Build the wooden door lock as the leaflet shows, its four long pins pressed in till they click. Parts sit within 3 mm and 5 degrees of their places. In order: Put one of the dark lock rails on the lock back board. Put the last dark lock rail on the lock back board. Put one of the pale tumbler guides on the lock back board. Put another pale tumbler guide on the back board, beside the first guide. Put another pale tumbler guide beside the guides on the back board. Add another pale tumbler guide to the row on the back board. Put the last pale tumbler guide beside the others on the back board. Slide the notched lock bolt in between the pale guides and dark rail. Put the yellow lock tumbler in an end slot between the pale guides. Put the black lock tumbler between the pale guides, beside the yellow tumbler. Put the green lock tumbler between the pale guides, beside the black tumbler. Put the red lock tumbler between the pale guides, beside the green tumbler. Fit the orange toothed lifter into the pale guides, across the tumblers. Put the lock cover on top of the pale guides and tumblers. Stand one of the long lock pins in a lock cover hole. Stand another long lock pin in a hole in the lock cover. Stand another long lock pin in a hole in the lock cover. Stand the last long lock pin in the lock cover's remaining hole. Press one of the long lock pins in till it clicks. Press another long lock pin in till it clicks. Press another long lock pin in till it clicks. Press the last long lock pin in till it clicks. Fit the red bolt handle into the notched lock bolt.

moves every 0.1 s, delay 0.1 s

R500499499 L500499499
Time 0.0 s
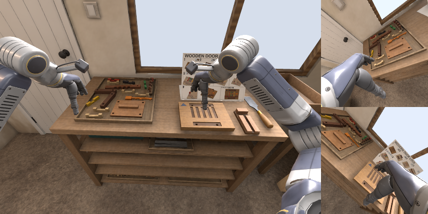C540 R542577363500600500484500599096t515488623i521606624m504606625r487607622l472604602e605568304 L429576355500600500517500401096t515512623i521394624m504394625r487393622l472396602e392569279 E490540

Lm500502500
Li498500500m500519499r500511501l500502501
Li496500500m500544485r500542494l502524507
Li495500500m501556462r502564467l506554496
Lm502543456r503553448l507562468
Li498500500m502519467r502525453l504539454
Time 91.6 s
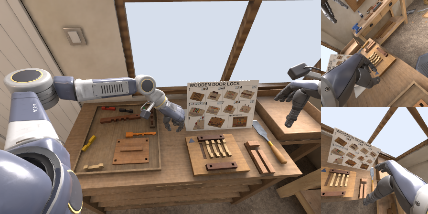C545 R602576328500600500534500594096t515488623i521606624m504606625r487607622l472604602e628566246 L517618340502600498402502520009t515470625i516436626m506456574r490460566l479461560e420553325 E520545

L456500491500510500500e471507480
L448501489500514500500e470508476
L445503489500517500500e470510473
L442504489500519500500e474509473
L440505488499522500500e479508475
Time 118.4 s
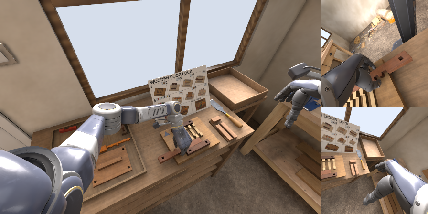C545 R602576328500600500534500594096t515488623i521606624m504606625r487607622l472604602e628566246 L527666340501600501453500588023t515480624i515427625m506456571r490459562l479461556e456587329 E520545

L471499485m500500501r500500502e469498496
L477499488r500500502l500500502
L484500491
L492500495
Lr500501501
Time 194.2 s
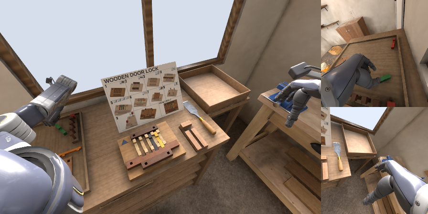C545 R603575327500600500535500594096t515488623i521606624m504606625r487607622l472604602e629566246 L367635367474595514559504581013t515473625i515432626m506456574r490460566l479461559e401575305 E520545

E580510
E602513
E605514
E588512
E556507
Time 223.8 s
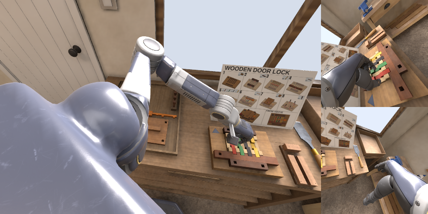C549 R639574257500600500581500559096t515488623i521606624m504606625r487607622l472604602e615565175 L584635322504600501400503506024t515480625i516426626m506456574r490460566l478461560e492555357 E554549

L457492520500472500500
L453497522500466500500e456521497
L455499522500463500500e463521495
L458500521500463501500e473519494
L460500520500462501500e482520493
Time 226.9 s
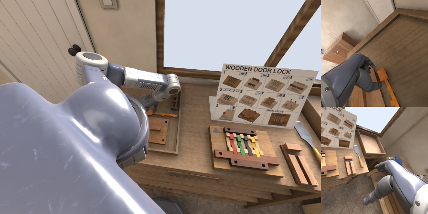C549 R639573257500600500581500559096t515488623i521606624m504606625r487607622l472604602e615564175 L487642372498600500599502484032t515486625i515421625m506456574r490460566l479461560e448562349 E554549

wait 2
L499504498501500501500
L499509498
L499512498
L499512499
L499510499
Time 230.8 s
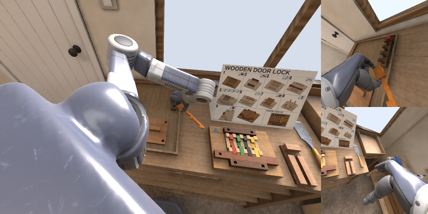C549 R639574257500600500581500559096t515488623i521606624m504606625r487607622l472604602e615565175 L532630367499600502549502413023t515479624i515427625m506455563r490458556l478458551e474552357 E554549

L552499485500538499500e520495501
L550500484500539499500e517497500
L549500483500539499500e514497500
L549500482499539499500e515499499
L550498480499539499500e515498499
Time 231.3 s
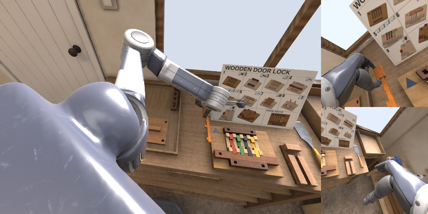C549 R639574257500600500581500559096t515488623i521606624m504606625r487607622l472604602e615565175 L561630358501600501478501403023t515479624i515427625m506455563r490458556l478458551e486549357 E554549

L550499478499539498500e518499498
L550499476499538499500e522499497
L551499474499538499500e525499496
L554499472499538499500e531503494
L555499469499537499500e536505491
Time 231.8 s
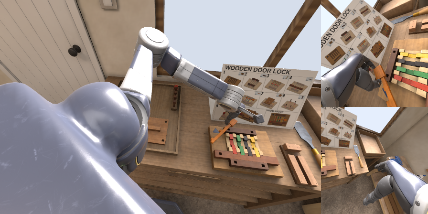C549 R639574257500600500581500558096t515488623i521606624m504606625r487607622l472604602e615565175 L589629345501600499418500443023t515479624i515427625m506455563r490458556l478458551e497548356 E554549

L554499466499535499500e542513487
L551501466499530499500e541522484
L547504468499525499500e538528482
L536510474499519499500e531529482
L521516484499512500500
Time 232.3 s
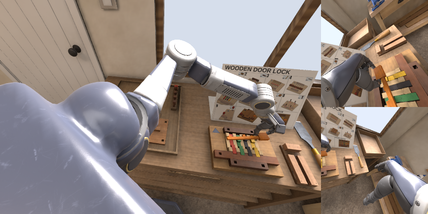C549 R639574257500600500581500558096t515488623i521606624m504606625r487607622l472604602e615565175 L617630327499600497400499501023t515479624i515427625m506455563r490458556l478458551e518556348 E554549

L508517493500506500500
L501512498500502499500
L499506500
L498503501
Lt500489498r500499500
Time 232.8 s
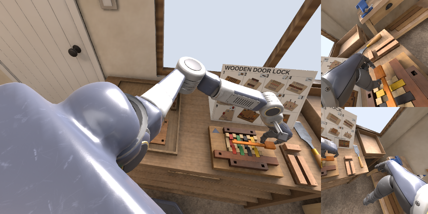C549 R639574257500600500581500558096t515488623i521606624m504606625r487607622l472604602e615565175 L624638322499600497401500513023t515479624i515427625m506455563r490458556l478458551e524565344 E554549

hold
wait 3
L498499500
hold
hold
hold
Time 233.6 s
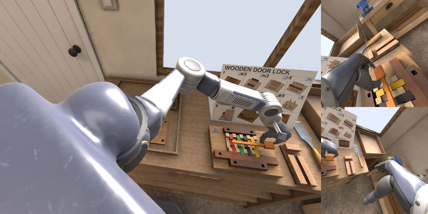C549 R639574257500600500581500559096t515488623i521606624m504606625r487607622l472604602e615565175 L623638322499600497401500513023t515479624i515427625m506455563r490457556l478458551e524565344 E554549

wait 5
L498499500500500498500
L497499500501500497500
L497500500
hold
hold
hold
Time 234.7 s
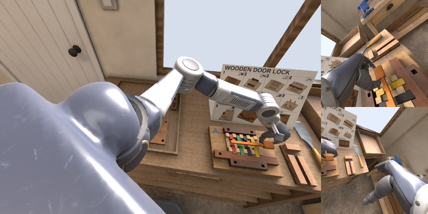C549 R639574257500600500581500559096t515488623i521606624m504606625r487607622l472604602e615565175 L623638323502600498401502513023t515479624i515427625m506455563r490457556l478458551e523565345 E554549

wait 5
L499502500500501499500
L499506500
L498507500
L498506500
L499506500
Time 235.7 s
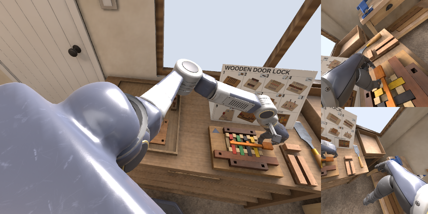C549 R639574257500600500581500559096t515488623i521606624m504606625r487607622l472604602e615565175 L623641323503600498401503513023t515479624i515427625m506455563r490457556l478458551e523567344 E554549

L499505500
hold
L498500499
hold
hold
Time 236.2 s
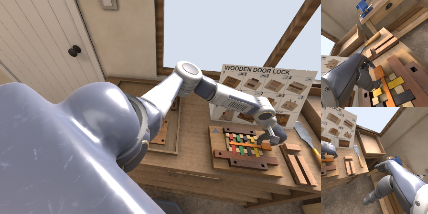C549 R639574257500600500581500559096t515488623i521606624m504606625r487607622l472604602e615565175 L623643323503600498401503513023t515479624i515427625m506455563r490457556l478458551e523568344 E554549

L499500500t500492499i501508499
Lt500497500i500503500
Lt500501500i500499500
Lt500502500i500498500
Lt500503500i500497500
Lt500503500i500497500
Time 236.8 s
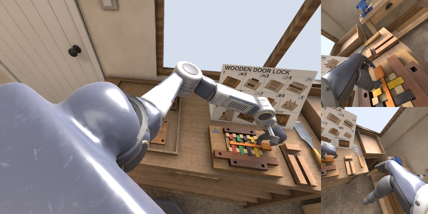C549 R639574257500600500581500559096t515488623i521606624m504606625r487607622l472604602e615565175 L623643323503600498401503513025t514481624i514425625m506455563r490457556l478458551e523569344 E554549

Lt500504500m500500501
Lm500501505r500500503l500501501
Lm500500506r500502506l501502505
Lt501501500m500500506r501504505l501503505
Lm500500506r500502505l501502506
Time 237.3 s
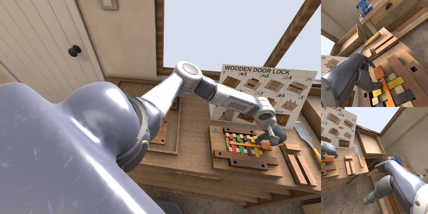C549 R639574257500600500581500559096t515488623i521606624m504606625r487607622l472604602e615565175 L623643323503600498401503513031t514485624i514422625m506456567r490457559l478459552e523569344 E554549

Lm500501505r500499503l500500503
Lr500499503l500500503
Lt500496500i501503500m500500502r500500503l500500502
Lt500495500i501505500
Lt500495500
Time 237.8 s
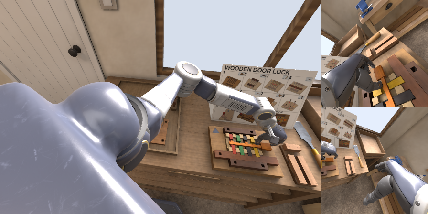C549 R639574257500600500581500559096t515488623i521606624m504606625r487607622l472604602e615565175 L623643323503600498401503513030t515485624i515422625m506457573r490459565l478461559e523569344 E554549

Lt500495500i500504500
Lt500501500i499500500
Lt500496499i500504499r500500499
Lt500492499i501509499m500500497r500500497l501499498
Lt501489498i502511498
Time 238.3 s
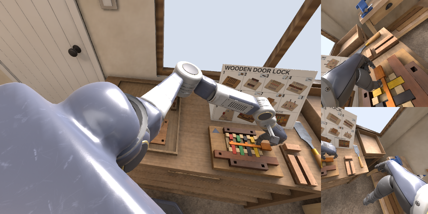C549 R639574257500600500581500559096t515488623i521606624m504606625r487607622l472604602e615565175 L623643323503600498401503513025t515481624i515426625m506456574r490459566l478461559e523569344 E554549

Lm500500497r500500497l501499497
Lt501489498i501511498m500500497r500500497
Lm500500497l500500498
Lm500500497r500500497l500500498
hold
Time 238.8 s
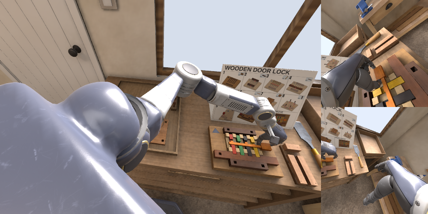C549 R639574257500600500581500559096t515488623i521606624m504606625r487607622l472604602e615565175 L623643323503600498401503513023t515480624i515428625m506456569r490459561l479460556e523569344 E554549

Lm500500497r500499497l500499498
L499496500e500495500
L499491500m500500497r500499497l500499498
L499489499
L498489499t500489498m500499498r500499498l500499498
L498493500
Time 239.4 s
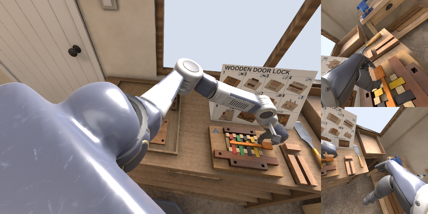C549 R639574257500600500581500559096t515488623i521606624m504606625r487607622l472604602e615565175 L623640323503600498401503514023t515480624i515428625m506456565r490458557l478459552e523566344 E554549

L499497500
hold
hold
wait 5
L499500500499499499500
L499500500498498499500
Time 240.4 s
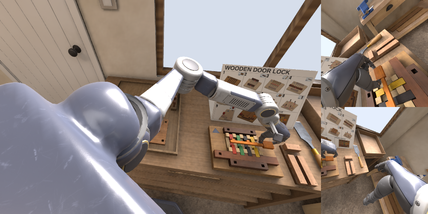C549 R639574257500600500581500559096t515488623i521606624m504606625r487607622l472604602e615565175 L623639323503600498401503513023t515480624i515428625m506455563r490458556l478458551e523565345 E554549

L498500500
hold
hold
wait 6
L499503499
L499507499
